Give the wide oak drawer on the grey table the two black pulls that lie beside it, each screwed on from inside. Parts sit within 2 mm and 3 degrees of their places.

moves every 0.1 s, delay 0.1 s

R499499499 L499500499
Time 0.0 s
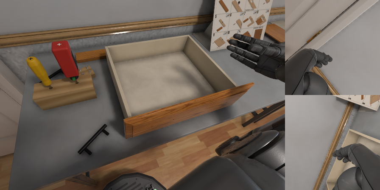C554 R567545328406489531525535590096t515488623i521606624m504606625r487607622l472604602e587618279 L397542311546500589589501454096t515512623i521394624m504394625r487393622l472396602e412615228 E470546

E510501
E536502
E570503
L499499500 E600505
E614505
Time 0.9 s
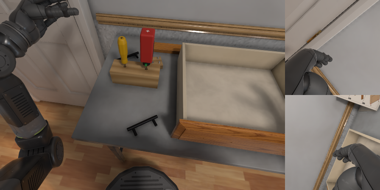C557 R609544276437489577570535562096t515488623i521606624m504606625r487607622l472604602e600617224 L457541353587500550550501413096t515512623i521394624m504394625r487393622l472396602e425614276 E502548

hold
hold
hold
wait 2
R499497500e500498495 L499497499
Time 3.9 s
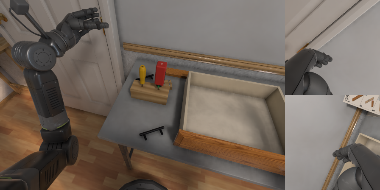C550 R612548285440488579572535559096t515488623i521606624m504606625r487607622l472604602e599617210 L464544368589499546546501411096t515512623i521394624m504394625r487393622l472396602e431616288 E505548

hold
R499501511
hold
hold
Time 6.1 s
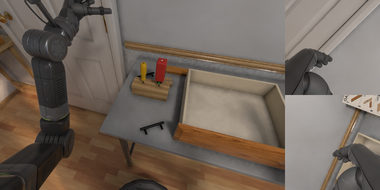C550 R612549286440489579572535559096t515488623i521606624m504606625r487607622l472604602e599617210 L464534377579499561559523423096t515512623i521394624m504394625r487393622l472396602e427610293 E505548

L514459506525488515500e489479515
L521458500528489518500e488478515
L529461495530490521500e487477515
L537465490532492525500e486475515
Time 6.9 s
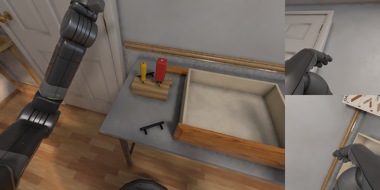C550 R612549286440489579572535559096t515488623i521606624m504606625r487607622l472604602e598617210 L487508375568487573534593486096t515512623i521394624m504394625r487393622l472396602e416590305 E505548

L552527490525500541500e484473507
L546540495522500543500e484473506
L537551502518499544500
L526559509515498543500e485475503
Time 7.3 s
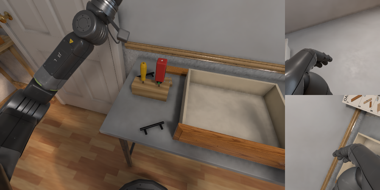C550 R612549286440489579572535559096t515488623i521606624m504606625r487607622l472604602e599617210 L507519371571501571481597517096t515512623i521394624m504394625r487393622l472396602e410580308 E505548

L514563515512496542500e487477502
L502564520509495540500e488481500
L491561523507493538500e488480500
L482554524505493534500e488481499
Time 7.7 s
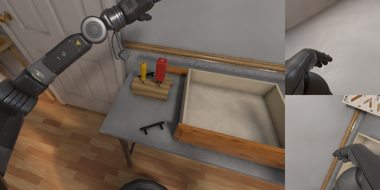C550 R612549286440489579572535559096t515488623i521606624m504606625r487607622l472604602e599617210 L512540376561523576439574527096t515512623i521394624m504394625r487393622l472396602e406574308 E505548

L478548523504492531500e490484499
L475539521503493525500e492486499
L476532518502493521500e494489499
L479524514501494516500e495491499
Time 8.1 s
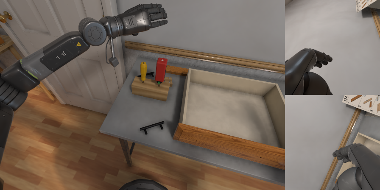C550 R612548286440489579572535559096t515488623i521606624m504606625r487607622l472604602e599617210 L504560385541539582412542524096t515512623i521394624m504394625r487393622l472396602e403568308 E505548

L485515509500496511500
L491508505500498506500
hold
L499500501
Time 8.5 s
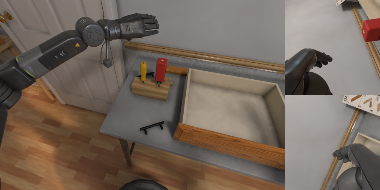C550 R612548286440489579572535559096t515488623i521606624m504606625r487607622l472604602e599617210 L498567389529544585405526519096t515512623i521394624m504394625r487393622l472396602e401565307 E505548

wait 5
L499499500
hold
L498499500
hold
hold
L504503496501500502500t500499500i500501500m500502500r500502500l500501501
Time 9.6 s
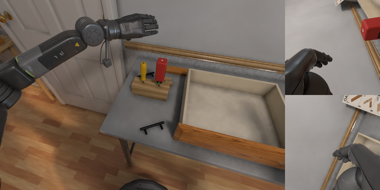C550 R612548286440489579572535559096t515488623i521606624m504606625r487607622l472604602e599617210 L497567389529544585405526519096t515512623i521394624m504394625r487393622l472396602e401565307 E505548

L510507490501500505500t500496501i500505501m500505500r500505500l500503502
L520514481502500508500i500505501r500505500
L528517475503499510500t500492501i500507501m500505500r500505500
L536518469502497512500m500505500r500505500l500503502
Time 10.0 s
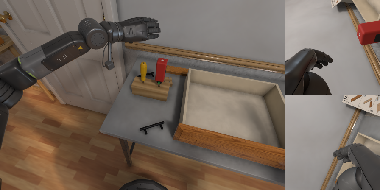C550 R612548286440489579572535559096t515488623i521606624m504606625r487607622l472604602e599617210 L502570385526545586404519519095t515509624i521399625m504398625r488398622l472398604e403567308 E505548

L540515466501494512500t500498500i500501500m500501500l500504502
L538514463498492513500t500491501i500504500m500503500r500503500e537509514
L533518462496491514500t500499500i500501500l501500500e538503514
L523523464494493516500t500493501i500503500l500501500
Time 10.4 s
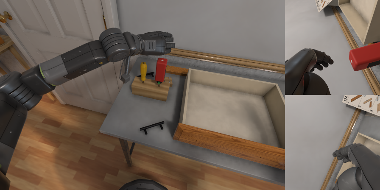C550 R612549286440489580572535559096t515488623i521606624m504606625r487607622l472604602e599617210 L514576374514547587401505513086t515503625i521403626m504401625r488402622l472402606e413571312 E505548

L515532469492495517500t500503499i500499500
L507539482492497516500
L504540496493498513500t500504499e518503504
L500533508495499508500
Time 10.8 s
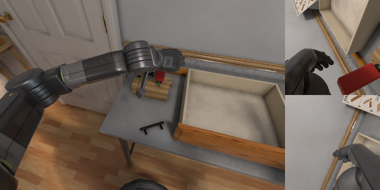C550 R612549286440489579572535559096t515488623i521606624m504606625r487607622l472604602e598617210 L521587362497555583401485506082t515501624i521404626m504403625r488403622l472403606e423571315 E505548

L499522513497499505500
L498511510
hold
hold
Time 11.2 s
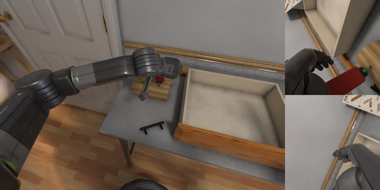C550 R612548286440489580572535559096t515488623i521606624m504606625r487607622l472604602e598617209 L521597365491559580403477506084t515502624i521404626m504403625r488403622l472403606e427572316 E505548

hold
L498504506
L496509513500500499500
L495514519
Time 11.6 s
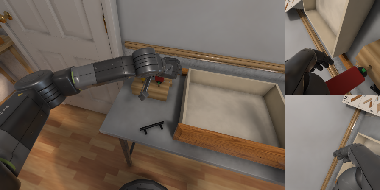C550 R612548286440489579572535559096t515488623i521606624m504606625r487607622l472604602e598617210 L520598366491559581403477506084t515502624i521404626m504403625r488403622l472403606e427573316 E505548

L494515521
L496514520
L497513518
L498511516e502501500
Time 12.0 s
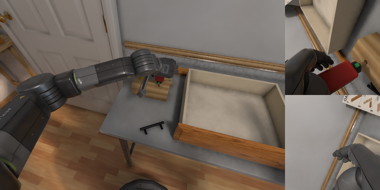C550 R612548286440489579572535559096t515488623i521606624m504606625r487607622l472604602e599617210 L519604375491559580403478506084t515502624i521404626m504403625r488403622l472403606e427575315 E505548

L497509514e502500500
L497505509e501499500
hold
hold
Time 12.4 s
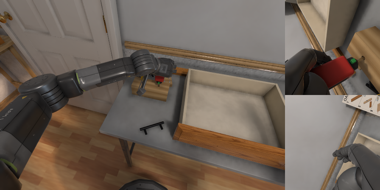C550 R612549286440489579572535559096t515488623i521606624m504606625r487607622l472604602e598617210 L518607378491559580403478506084t515502624i521404626m504403625r488403622l472403606e427576315 E505548

L499500500
hold
Lt502484501i500510501m500513500r500514500l500511504
Lt504469501i501515501m499512501r498515501l497513504
Lt503470500i503515501m499512501r497515500l497514504
Lt504468495i502515500m500514498r498514499l498514502
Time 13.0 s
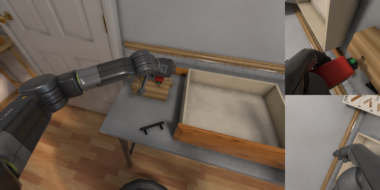C550 R612549286440489579572535559096t515488623i521606624m504606625r487607622l472604602e598617210 L518607378491559580403478506053t518482626i522415627m504414626r486416622l470414609e427576315 E505548

Lt503469491i501515498m500514497r500514498l499514501
Lt503470490i500515498m501514497r501514497l500514501
Lt502471489i500515498m501513496r502513496l502513499
Lt501471488i500515498m501513495r502513495l504512499
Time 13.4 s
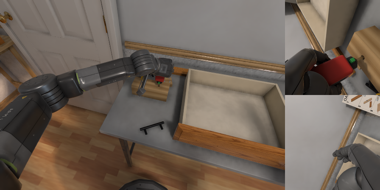C550 R612549286440489579572535559096t515488623i521606624m504606625r487607622l472604602e598617210 L518607379491558581403478505025t519466624i524422626m504431623r486433620l468431611e428575315 E505548

L500500499500500499500t501471487m500513494r502512495l505512498
Lm500512493r501512494l505511497
Lm500511493r501511493l504511496
hold
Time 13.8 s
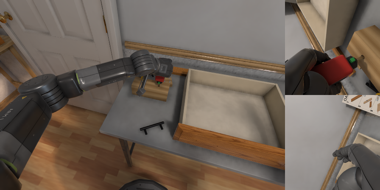C550 R612549286440489579572535559096t515488623i521606624m504606625r487607622l472604602e598617210 L518607379491558581403478505017t518466624i525422626m504444617r488447614l473443609e427576315 E505548

Lm501511492r502510492l504510495
L500499500m501510492r502510492l505510495
L500493500m501509493r502509491l505510494
L500485500i499514498r501509491l505509494
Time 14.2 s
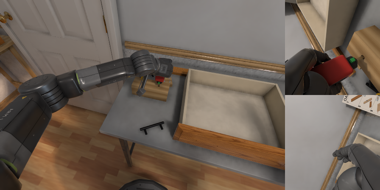C550 R612549286440489579572535559096t515488623i521606624m504606625r487607622l472604602e598617210 L518607379491558581403478505016t519467624i525423626m505449613r490459605l476453604e427575315 E505548

L500475499r500508491
L500468499t498474489r500508491l502505497
L499467499e500482505
L499468499e500481505
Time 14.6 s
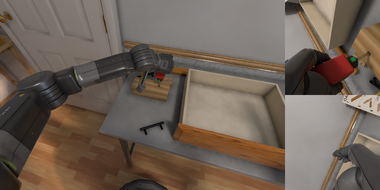C550 R612549286440489579572535559096t515488623i521606624m504606625r487607622l472604602e598617209 L518599378491558581403478505016t521467623i525424626m505449613r490461603l478458601e427571316 E505548

L499467499
L500467499
L500470499
L499478499
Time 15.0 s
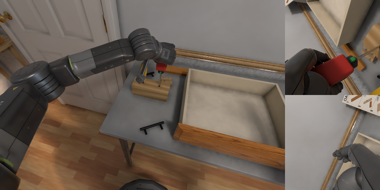C550 R612549286440489579572535559096t515488623i521606624m504606625r487607622l472604602e598617209 L519587378492558581403478506015t521468623i525425626m505450612r490462602l479459600e428565317 E505548

L498487500
hold
hold
hold
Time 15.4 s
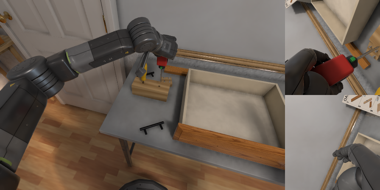C550 R612549286440489579572535559096t515488623i521606624m504606625r487607622l472604602e598617209 L518583378492558581403478506015t521468623i525425626m505450612r490462602l479459600e428563318 E505548

L494492496499500500500
L488486491499501500500
L474484482499502500500
L461489474498502500500e459495489
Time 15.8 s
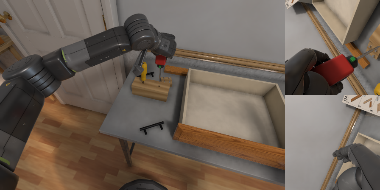C550 R612549286440489579572535559096t515488623i521606624m504606625r487607622l472604602e598617209 L514580375493559581403478507015t521468623i525425626m505450612r490462602l479459600e423562317 E505548

L450496470498502500500e448498483
L445499470e443501477
L442502474499502499500e444503472
L440502478e444501467
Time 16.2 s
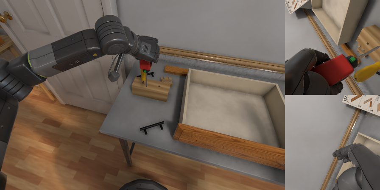C550 R612549286440489579572535559096t515488623i521606624m504606625r487607622l472604602e599617210 L498579366494560580403479509015t521468623i525425626m505450612r490462602l479459600e409562312 E505548

L440502483499501500500e446498463
L439502486500501501500e449497459
L438501490e450495454
L437501492501501500500e455494451
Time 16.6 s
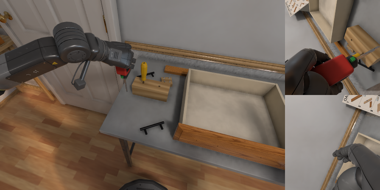C550 R612549286440489579572535559096t515488623i521606624m504606625r487607622l472604602e599617210 L474580359496559581403479511015t521468623i525425626m505450612r490462602l479459600e384561294 E505548

L436499494501501500500e458491448
L437500495501501501500e464490448
L437499496501501501500
L438499496501501501500
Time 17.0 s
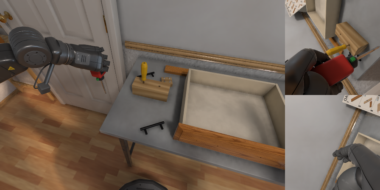C550 R612549286440489579572535559096t515488623i521606624m504606625r487607622l472604602e599617210 L450580357497557582403478512015t521468623i525425626m505450612r490462602l479459600e370558275 E505548

L438499496
L437498495501501500500
L438498494
L438498493501501501500
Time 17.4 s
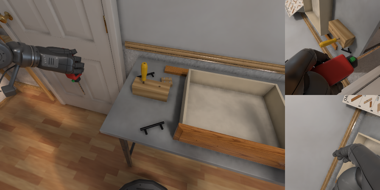C550 R612549286440489579572535559096t515488623i521606624m504606625r487607622l472604602e599618210 L427580355498556583403478513015t521468623i525425626m505450612r490462602l479459600e363553257 E505548

L439499492
L439498492
L441498491499501501500
L447498491e498495478
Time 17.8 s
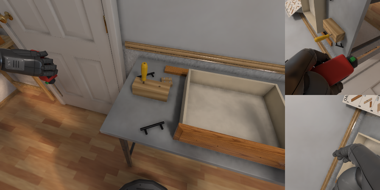C550 R612549286440489579572535559096t515488623i521606624m504606625r487607622l472604602e599618210 L404580352498555583404477513015t521468623i525425626m505450612r490462602l479459600e362548244 E505548

L458498492499501501500
L471498495500501501500
L486499498
L495499500
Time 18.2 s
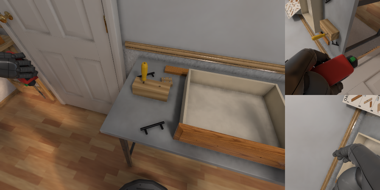C550 R612548286440489579573535559096t515488623i521606624m504606625r487607622l472604602e599617210 L392579349499555583404476515015t521468623i525425626m505450612r490462602l479459600e362547239 E505548

hold
hold
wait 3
L502499501
L503499502
